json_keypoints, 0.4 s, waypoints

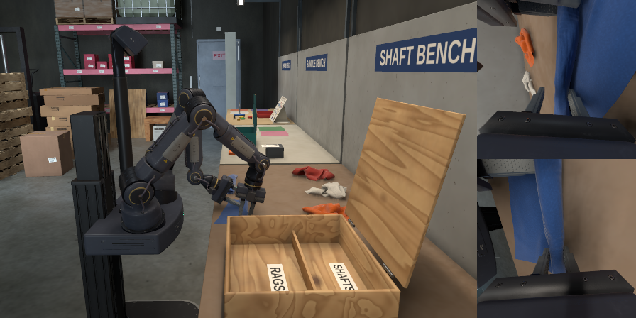R 437 -68 819, -24 0 -97, 97 0 -24, 26. L 429 75 837, 87 6 -49, -49 8 -87, 47. Base. Camera 410 -1435 1374, 0 97 -23, 100 -1 -1
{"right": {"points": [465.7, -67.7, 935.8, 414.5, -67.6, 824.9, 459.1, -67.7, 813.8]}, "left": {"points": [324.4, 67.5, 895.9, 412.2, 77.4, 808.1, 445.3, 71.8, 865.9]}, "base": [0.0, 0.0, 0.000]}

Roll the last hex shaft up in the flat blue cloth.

{"right": {"points": [465.7, -67.7, 936.4, 426.9, -67.2, 822.4, 446.3, -67.1, 817.6]}, "left": {"points": [324.5, 67.7, 893.8, 411.6, 78.2, 805.1, 445.3, 72.2, 863.4]}, "base": [0.0, -0.1, 0.000]}
